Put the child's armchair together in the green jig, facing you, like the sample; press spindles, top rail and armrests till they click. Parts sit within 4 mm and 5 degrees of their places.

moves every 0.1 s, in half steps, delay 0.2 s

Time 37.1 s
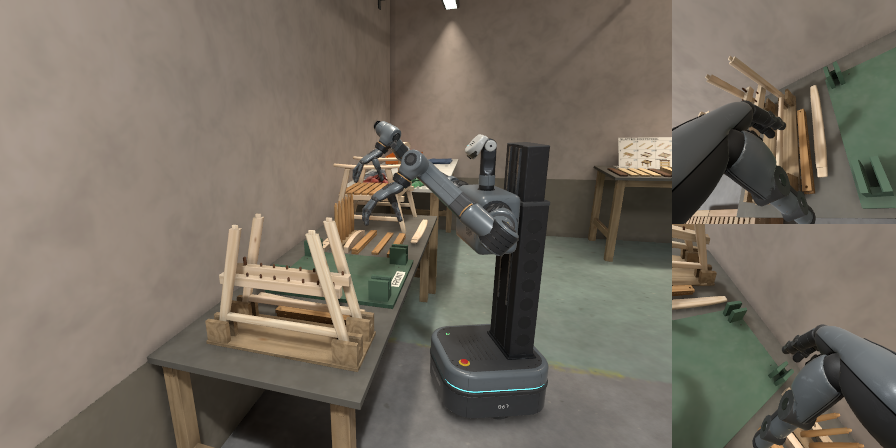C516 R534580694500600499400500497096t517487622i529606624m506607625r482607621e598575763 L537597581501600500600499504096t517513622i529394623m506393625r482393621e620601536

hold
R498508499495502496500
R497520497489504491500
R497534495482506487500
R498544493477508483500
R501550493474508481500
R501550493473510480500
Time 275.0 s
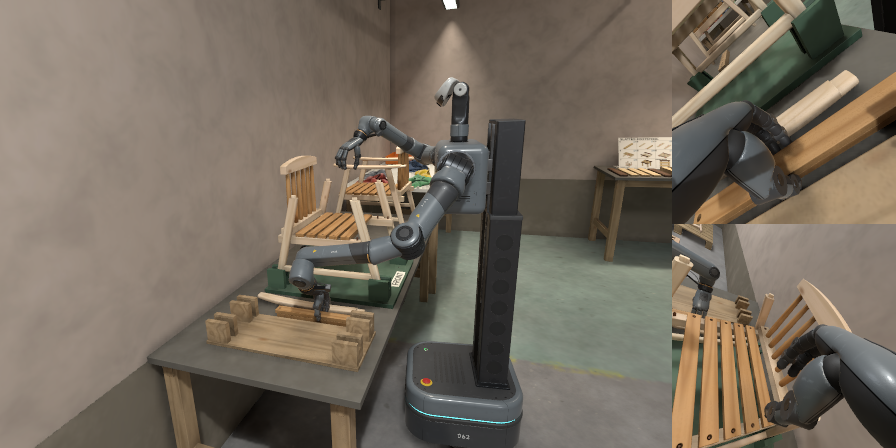C516 R513566699493599492416490446045t516516624i526578625m506577624r485578621e609561750 L481678568502600500468501405036t517479623i526426624m506427624r485427621e550601533

Li500504500m500499500r500499500
Lt500498500i500500501m500501500r500501500
Lt501489499i500502500r500502499
Lt501483498i500505499m500504499
L500488500t501483497i499507498m500505498r500503499
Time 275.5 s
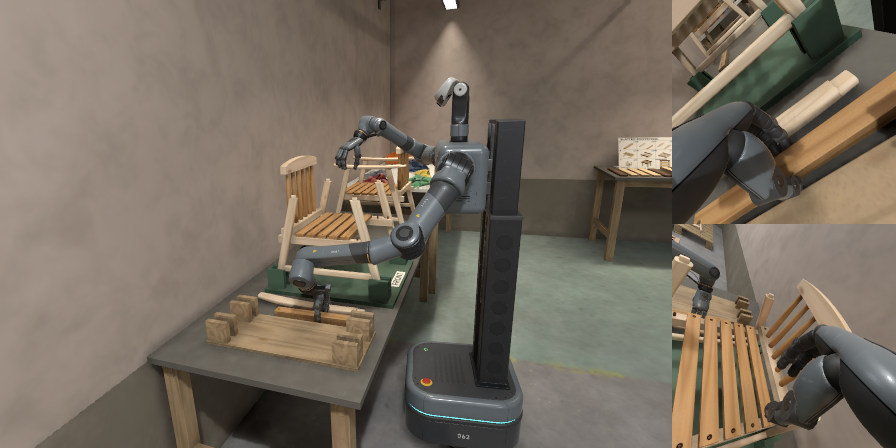C516 R513566699493599492416490446045t516516624i526578625m506577624r485578621e609561750 L481678568502600500468501405034t517481623i526430625m506430625r485430621e550601533

L500466500t501483497i499509498m500507498
L499442502500498500500i499510497
L499422504500496500500m500507498
L495408512500492500500t501484496i499509498
L490400521500484500500
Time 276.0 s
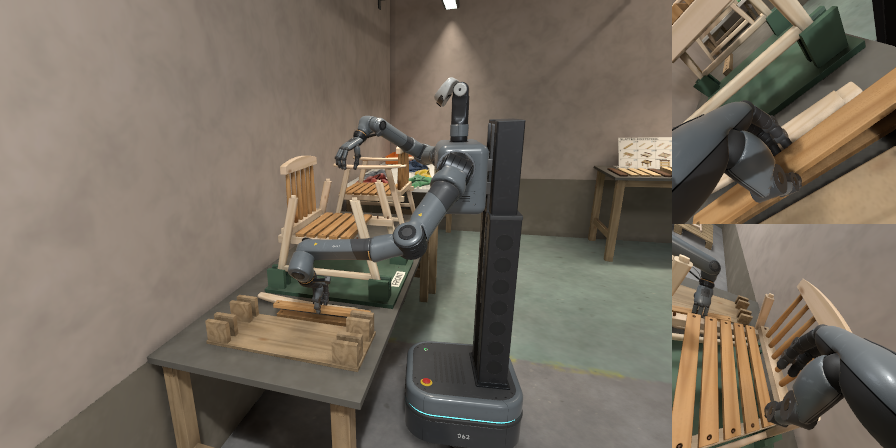C516 R513567699493599492416490446045t516516624i526578625m506577624r485578621e609561750 L481669568502600500469501405031t517478624i526431625m506431625r485431621e552600530

L485402530500478500500e502476476
L481404539501472498500
L477406546501468498500
L474414549500466500500
L473416551502464501500
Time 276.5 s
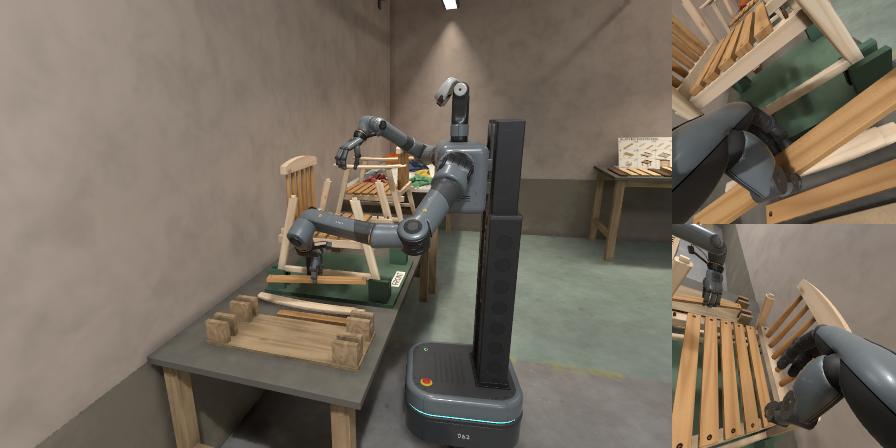C516 R513566699493599492416490446045t516516624i526578625m506577624r485578621e609561750 L477643575502600500488501401031t517478624i526431625m506431625r485431621e553594524

L472416552502462501500
L475420555500462500500
L478418557500464500500
L488422558501466498500
L500430555500468500500
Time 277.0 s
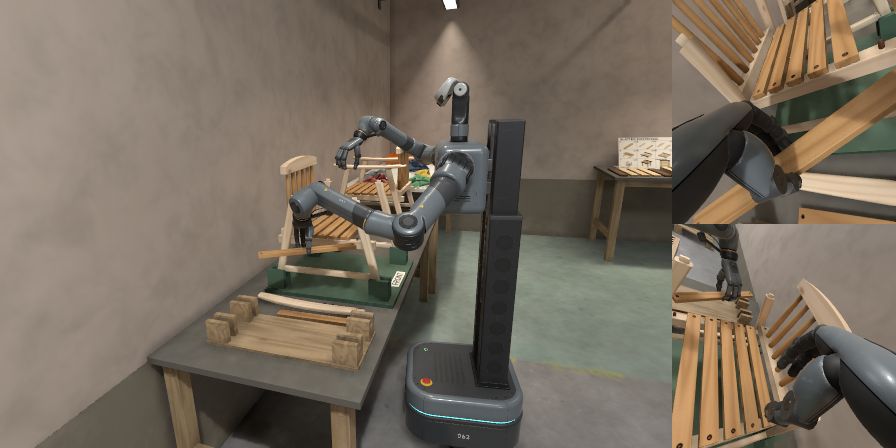C516 R513566699493599492416490446045t516516624i526578625m506577624r485578621e609561750 L470621589501600500522500402031t517478624i526431625m506431625r485431621e549590524

L518440557500468500500
L538446561502468501500
L555456568502468501500
L566466571500468500500
L571476573500466500500
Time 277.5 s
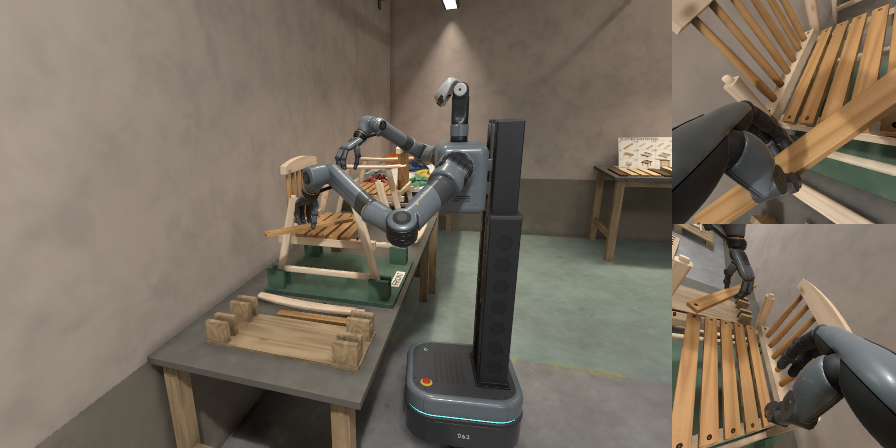C516 R513567699493599492416490446045t516516624i526578625m506577624r485578621e609561750 L474604605501600501550501413031t517478624i526431625m506431625r485431621e545588527

L571484573500466500500
L573494578501464498500
L570502578501464498500
L569510579500464500500
L568518578500464500500
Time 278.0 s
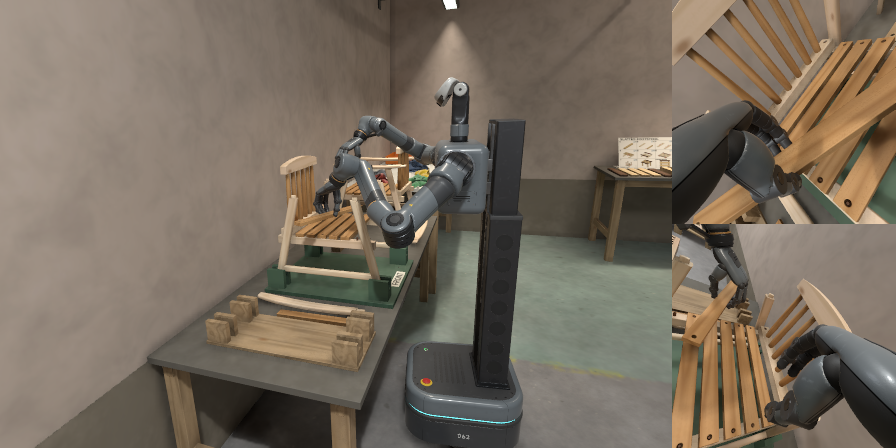C516 R513566699493599492416490446045t516516624i526578625m506577624r485578621e609561750 L494599625501600501575500434031t517478624i526431625m506431625r485431621e543591532

L569526577500468500500
L570532572500470500500
L571538565500474500500
L570544557500480500500t500483496m500506499r500502500
L565544544500488500500
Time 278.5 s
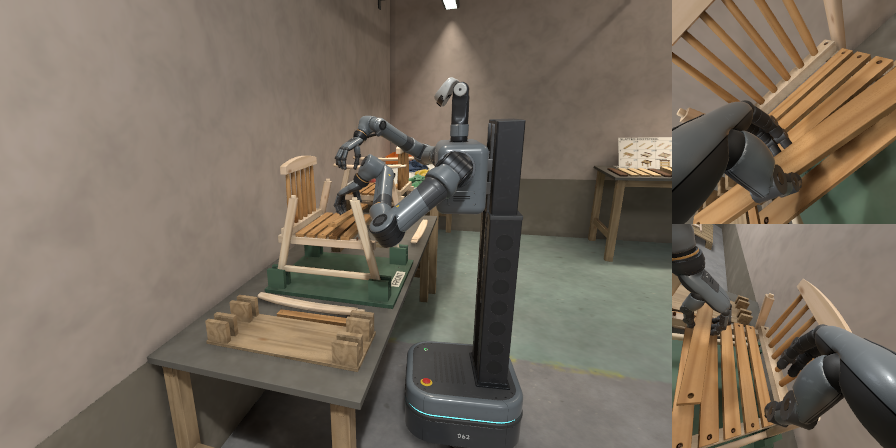C516 R513567699493599492416490446045t516516624i526578625m506577624r485578621e609561750 L513606646500600501591500459031t517478624i526431625m506431625r485431621e537597551

L557540532500492500500
L537528518
L518512507
hold
hold
